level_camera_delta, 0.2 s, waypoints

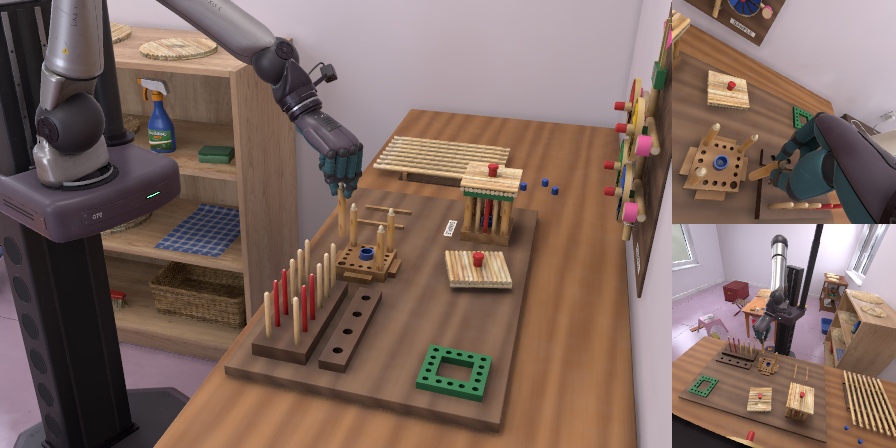R 9 495 1111, 4 100 -4, 79 -6 -61, 3, tips 15 33 124, 17 57 125, 6 45 63, -10 43 56, -22 42 51. Base. Camera 684, 0 45 89, 100 0 0

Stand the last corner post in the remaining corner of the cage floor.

R501548514501500500498t501511497i501489496m500500500r500500500l501499501 B500500500
